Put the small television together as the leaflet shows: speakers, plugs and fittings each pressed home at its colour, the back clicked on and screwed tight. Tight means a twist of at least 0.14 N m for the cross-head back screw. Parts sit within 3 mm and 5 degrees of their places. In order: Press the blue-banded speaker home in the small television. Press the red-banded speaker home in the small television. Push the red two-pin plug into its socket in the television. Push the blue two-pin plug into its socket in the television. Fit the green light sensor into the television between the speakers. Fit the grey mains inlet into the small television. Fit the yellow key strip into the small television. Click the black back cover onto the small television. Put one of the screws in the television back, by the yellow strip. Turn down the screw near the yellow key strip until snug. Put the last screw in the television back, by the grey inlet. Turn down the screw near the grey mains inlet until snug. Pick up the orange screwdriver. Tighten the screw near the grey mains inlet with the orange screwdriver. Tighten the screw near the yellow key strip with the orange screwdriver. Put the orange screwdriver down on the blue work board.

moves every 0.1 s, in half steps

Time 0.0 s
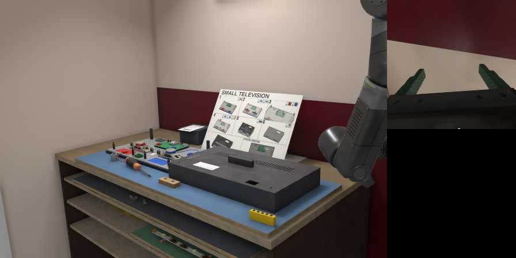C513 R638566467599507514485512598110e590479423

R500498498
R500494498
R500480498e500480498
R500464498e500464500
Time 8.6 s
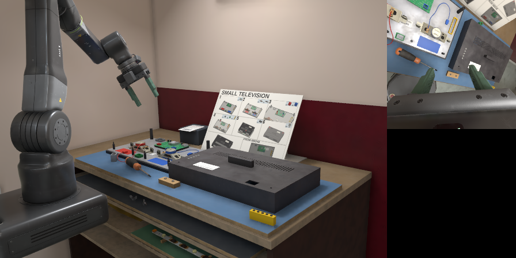C513 R453551595542591502586461469070e398449522

R419524617555536536500
R427532603544532535500
R449532574530524527500
R470528543515516516500
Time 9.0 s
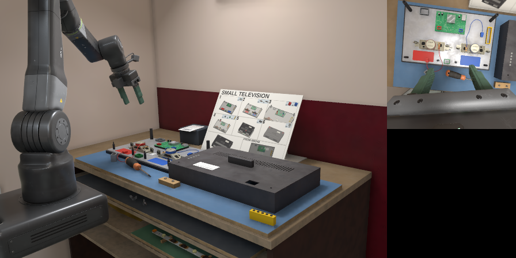C513 R438556617524594525581495441070e398451530

R488516516507508508500
hold
hold
hold
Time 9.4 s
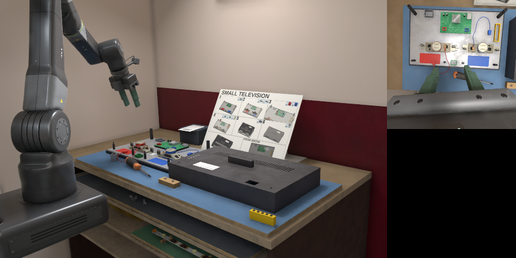C513 R436558619521594527579500438050e398451532

R501500498
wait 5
R501498496
hold
hold
hold
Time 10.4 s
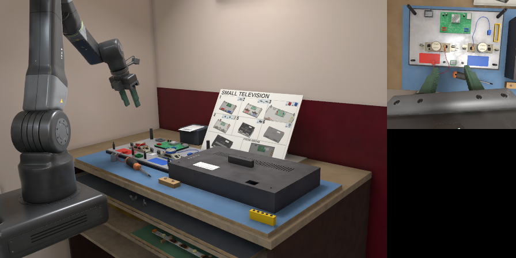C513 R436558619521594527579500438050e398451532

R510492497502502494500
R521484496505506484500
R540484490507512470500
R555492486508516459500
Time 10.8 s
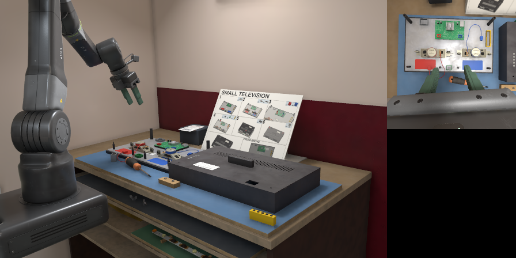C513 R441556618534590528575492434050e397451531

R562504487512516457500
R563516490516514459500
R563526490518510469500
R560536490521506478500
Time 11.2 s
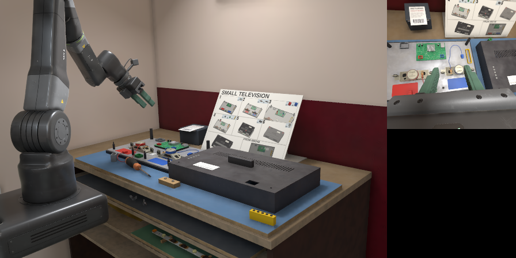C513 R455559616561573531563479425050e401453536

R558546489524504488500
R556556489524504495500
R551572488521504506500
R546586489518502513500
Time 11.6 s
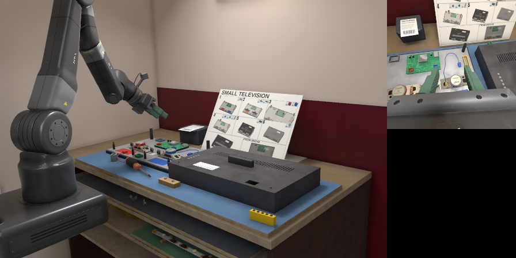C513 R467572614565565540560490421050e415458543

R537596490511500516500
R528596493505500516500
R514574495502500511500
R505546496500500507500
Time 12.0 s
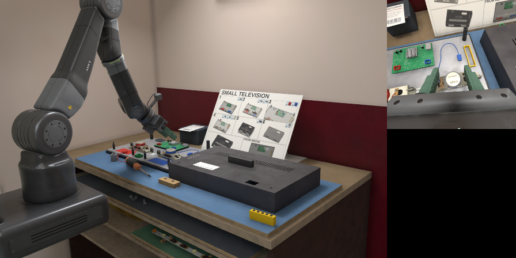C513 R473592612558570543560500420050e430468551

R500520497
hold
hold
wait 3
R497498500
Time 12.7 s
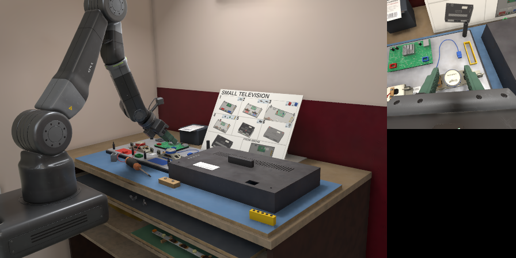C513 R474595612557571543560500420050e432469552

hold
hold
hold
R501508498
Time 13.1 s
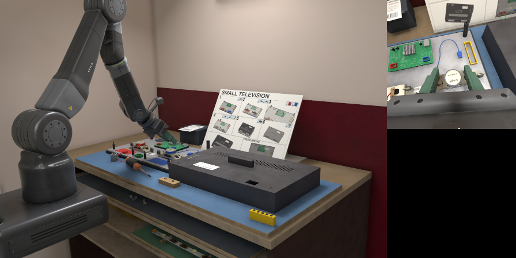C513 R473595612557571543560500420050e432469553

R501522498
R500536497498502499500
R500540497
R500532497
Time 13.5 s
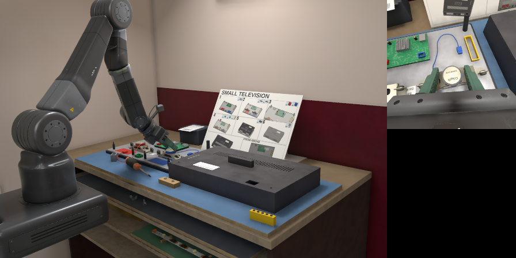C513 R474603612557571541559499419050e435474557

R500520497
hold
R498502499
hold
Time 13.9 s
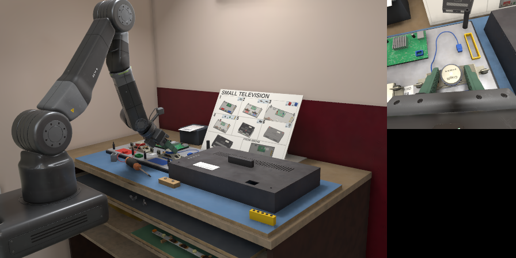C513 R474604612557570542559500419050e437476559

R498500499499500502460
R498500499499500502460
R498500499500500500460
hold
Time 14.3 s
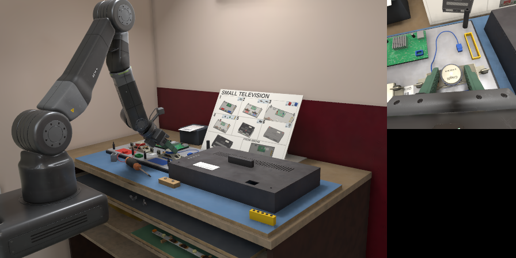C513 R474604612557571541559500419050e437476559

hold
R500498497500500500490
R500498497500500500490
R501498498500500500490
hold
hold
R498498499
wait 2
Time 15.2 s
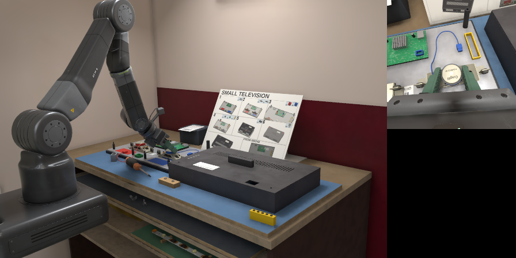C513 R474605612557571541559500419041e437476559

hold
R500470497504500498500
R500438497508500493500
R506406495508504483500
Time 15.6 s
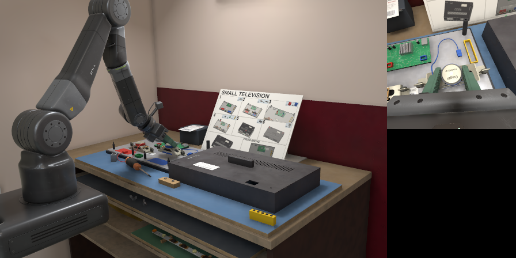C513 R474596612560567544559500419041e434472555

R514384495505506474500
R519364492501510466500
R524352491499516462500
R528346489493524460500
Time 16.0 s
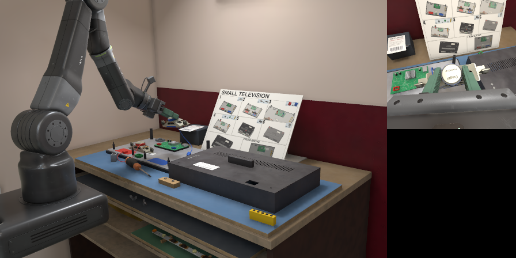C513 R479566611578550537549486414041e420460545

R528346489486530462500
R526358489482538474500
R523372490478546489500
R519398492474548511500
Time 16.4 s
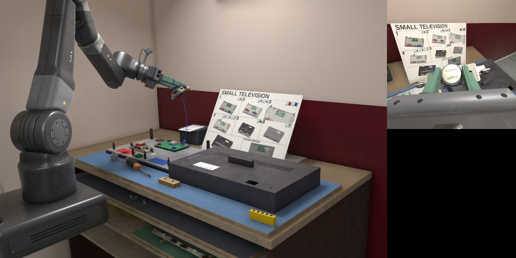C513 R484537608591541505520468408041e408455540

R511426496475546534500
R505462496476538559500
R501492498478530579500
R503510500484514591500
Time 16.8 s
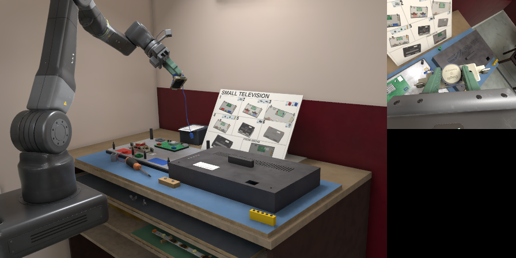C513 R485530608566571477512459410041e409458544

R506518502495498596500
R506524502505486594500
R505534504511478588500
R502556504511476578500
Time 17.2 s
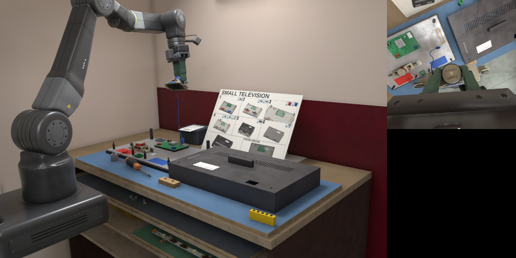C513 R486537609501598481547483413041e423464550

R500578503508476566500
R493596500498484549500
R484606495488492533500
R462616487478494523500
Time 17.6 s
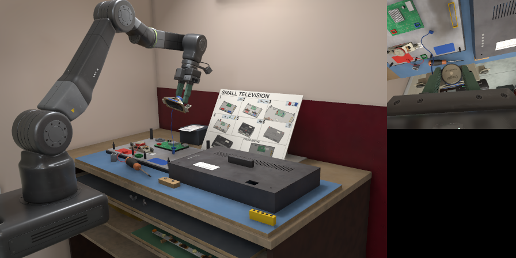C513 R485556609472593478558499419041e437476559

R443622482472492521500
R428622479470490520500
R425620476468490519500
R430612477471490516500
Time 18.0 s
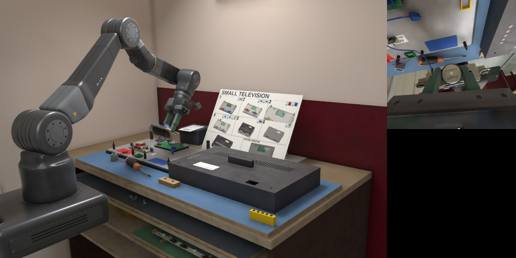C513 R469586604460579453566489425041e438489572

R442600481476490515500
R462580487483494510500
R483560492488498506500
R495534496
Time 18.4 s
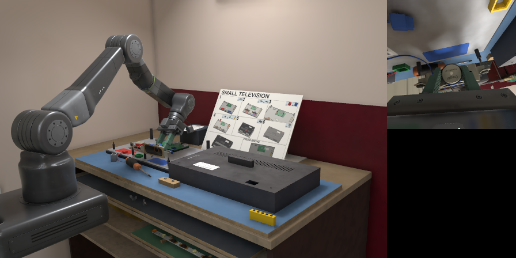C513 R462602602457569442569485430041e439502581

hold
hold
hold
hold
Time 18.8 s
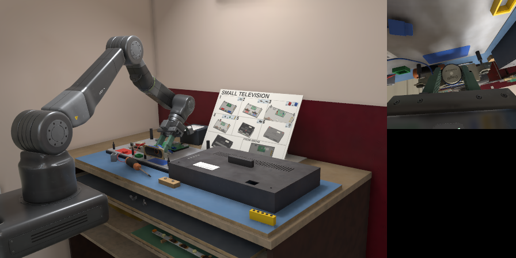C513 R462603602457570443569485430041e439503582

hold
R500500497
R500504497502500501500
R498508499
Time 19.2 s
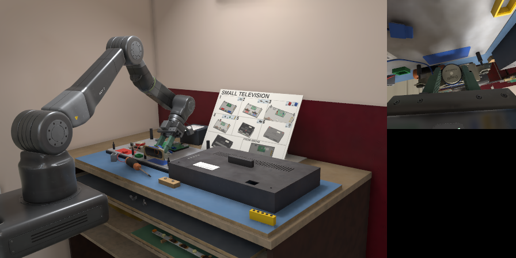C513 R462603602456570443569486429041e439504582

R498512499
R498516499
R501516498
R501512498
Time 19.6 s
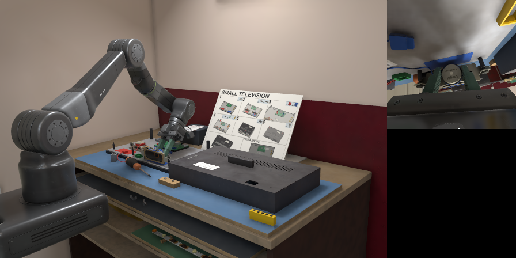C513 R462607602456570443569486429041e440506583

R500506497
R500502497
hold
hold
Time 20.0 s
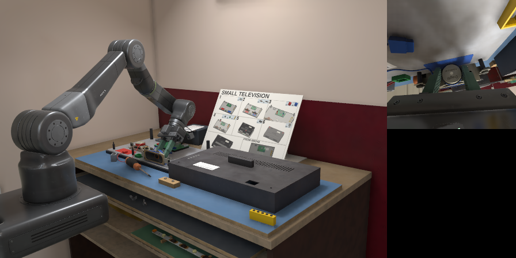C513 R462608602456570443569486429041e440506583

hold
hold
R500500497
hold
